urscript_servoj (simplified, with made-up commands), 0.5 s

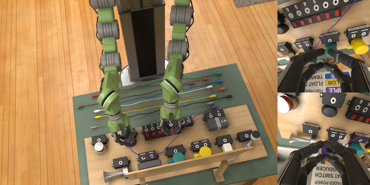R joints 6 32 29 62 143 127 27, 705 -230 194, 38 10 -92, -25 97 0, 0, tips 18 -6 145, 18 7 146, -18 8 147, -18 -7 147. L joints -20 48 6 68 136 122 52, 704 -20 193, 37 -10 -92, 26 96 0, 5, tips 18 16 144, 18 -5 144, -18 -7 145, -18 6 145. Torso joints 695. Base. Camera 1219 -164 1496, -49 3 -87, 19 98 -8
right: servoj([0.1062, 0.5669, 0.4984, 1.0906, 2.4950, 2.2190, 0.4767])
right: rq_move(255)
right: set_thumb([0.018, -0.006, 0.145])
right: set_index([0.018, 0.007, 0.146])
right: set_middle([-0.018, 0.008, 0.147])
right: set_ring([-0.018, -0.007, 0.147])
left: servoj([-0.3479, 0.8339, 0.0985, 1.1912, 2.3721, 2.1371, 0.9038])
left: rq_move(245)
left: set_thumb([0.018, 0.016, 0.144])
left: set_index([0.018, -0.005, 0.144])
left: set_middle([-0.018, -0.007, 0.145])
left: set_ring([-0.018, 0.006, 0.145])
set_torso([0.695])
set_base([0.000, 0.000, 0.0000])

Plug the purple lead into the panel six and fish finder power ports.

right: servoj([0.1048, 0.5687, 0.4974, 1.0886, 2.4951, 2.2181, 0.4767])
right: set_thumb([0.018, -0.004, 0.144])
right: set_index([0.018, 0.003, 0.145])
right: set_middle([-0.018, 0.002, 0.144])
right: set_ring([-0.018, -0.001, 0.144])
left: servoj([-0.3445, 0.8310, 0.1023, 1.1953, 2.3697, 2.1443, 0.8959])
left: rq_move(254)
left: set_thumb([0.018, -0.010, 0.130])
left: set_index([0.018, 0.027, 0.120])
left: set_middle([-0.018, 0.028, 0.117])
left: set_ring([-0.018, -0.028, 0.118])
set_base([0.000, 0.000, -0.0002])
